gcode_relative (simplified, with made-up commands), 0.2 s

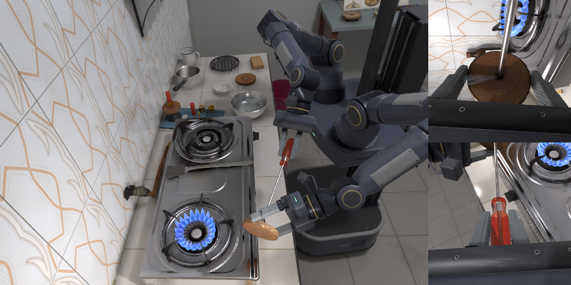R 374 347 271, 35 60 -72, 86 -51 0, 25. L 485 546 227, 94 6 -35, -35 1 -94, 92. Base. Camera 569 955 932, 1 -73 -69, -99 8 -11

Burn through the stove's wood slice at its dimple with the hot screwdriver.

T1 G91 G1 X2.7 Y4.9 Z-0.8 A0.0 B0.0 C0.0 S0.2
T2 G91 G1 X0.0 Y0.0 Z0.0 A0.0 B0.0 C0.0 S82.1
